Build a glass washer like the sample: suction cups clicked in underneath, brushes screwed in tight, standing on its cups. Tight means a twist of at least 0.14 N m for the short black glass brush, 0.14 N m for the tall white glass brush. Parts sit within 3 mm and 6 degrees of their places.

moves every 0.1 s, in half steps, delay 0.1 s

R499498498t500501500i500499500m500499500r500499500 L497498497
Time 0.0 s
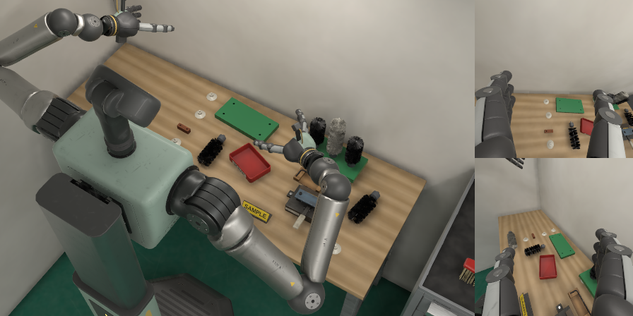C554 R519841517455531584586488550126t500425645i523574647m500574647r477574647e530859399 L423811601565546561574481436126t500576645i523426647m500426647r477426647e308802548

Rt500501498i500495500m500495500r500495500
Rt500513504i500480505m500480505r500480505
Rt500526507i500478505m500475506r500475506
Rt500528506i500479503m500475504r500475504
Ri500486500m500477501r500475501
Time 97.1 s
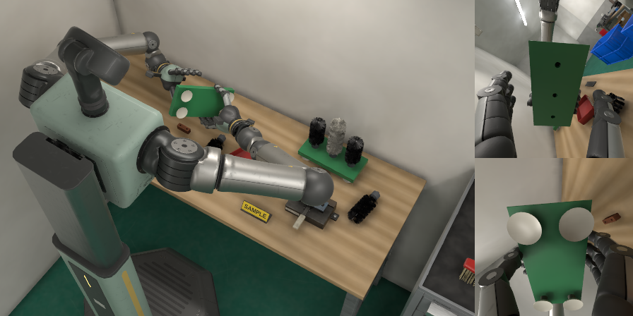C554 R467876575448522583468585457097t500441645i523556647m500556647r477556647e537824456 L444871581553479418468585458126t500576645i523426647m500426647r477426647e352841600

hold
R499498498
R499498498498500501500
hold
L497496497
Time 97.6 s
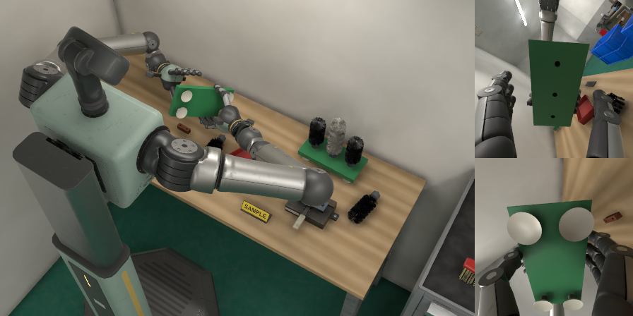C554 R466876575448521582468585458097t500441645i523556647m500556647r477556647e537824457 L444871581553479418468585458126t500576645i523426647m500426647r477426647e352841600

hold
hold
hold
L504496473500502500500t500497500i500503500m500503500r500503500
L513494453497502500500t500493500i500507500m500507500r500506500e486534480
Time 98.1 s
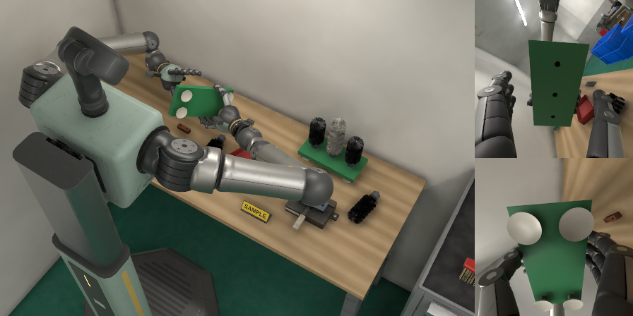C554 R466876575448521582468585458097t500441645i523556647m500556647r477556647e537824457 L444871581553479418468585458126t500576645i523426647m500426647r477426647e352841600

L516492453t500491500i500510500m500510500r500509500e483536480
L515490464t500490499i500510499m500510499r500510499
L512492474500500500500t500491499i500510499m500510499r500510499
L509494482t500492499i500510499m500510499r500510499
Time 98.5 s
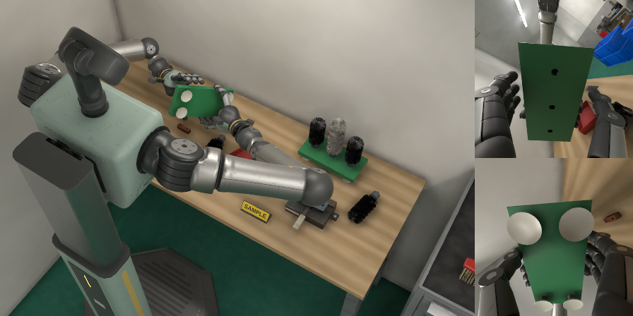C554 R466876575448521582468585458097t500441645i523556647m500556647r477556647e537824457 L447869572552478417467584457112t500566645i523437647m500437647r477436647e348848596

L504496489t500493500i500510500m500510500r500510500
Lt500498500i500501500m500501500r500501500
Lt500487503i500507501m500507501r500508501
Lt500468502i500517501m500516501r500517501
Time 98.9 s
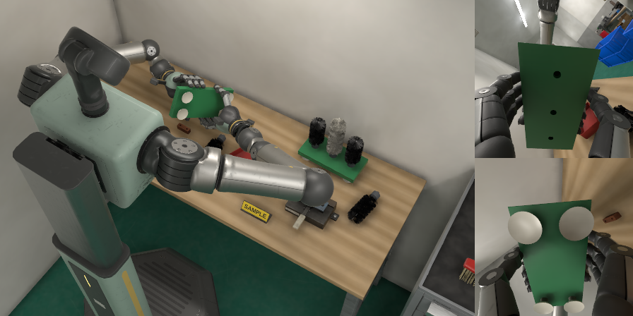C554 R466877575447521582468585458097t500442645i523557646m500557647r477557647e537824456 L449869570552478417467584457101t500562645i523443646m500443646r477443646e348850594

Lt500455498i500525501m500525501r500525501
hold
Lt500453493i500529499m500529499r500529499
L499498496
R497496500t500534498i500478500m500478500r500478500
R496496501t500512501i500493501m500493501r500493501
Rt500499500i500501500m500501500r500501500
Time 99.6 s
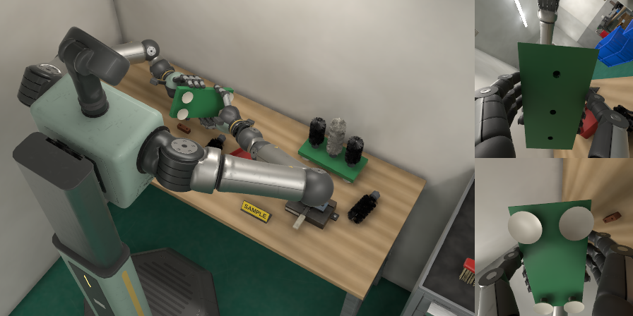C554 R467876575447521582468585458097t500442645i523557646m500557647r477557647e537824456 L449869570552478417467584457097t500559645i523444647m500444647r477444646e348850594

hold
Rt500499500
R499498498500500500500t500499500i500499500m500499500r500499500
R501496494t500497500i500501501m500501501r500501501
